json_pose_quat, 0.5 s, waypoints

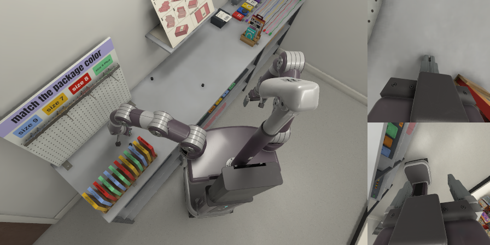R 345 -227 215, 0 0 -100, 0 -100 0, 94. L 315 556 48, 31 -14 -94, -43 -90 -1, 4. Base. Camera -292 293 1435, 41 -7 -91, -11 -99 2
{"right": {"position": [0.345, -0.227, 0.215], "rotation": [0.001, 1.000, 0.000, -0.001], "gripper": 0.094}, "left": {"position": [0.315, 0.556, 0.048], "rotation": [0.034, 0.961, -0.216, 0.170], "gripper": 0.004}, "base": [0.000, 0.000, 0.000]}

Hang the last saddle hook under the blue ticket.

{"left": {"position": [0.288, 0.599, 0.151], "rotation": [0.062, 0.962, -0.075, 0.255], "gripper": 0.000}}
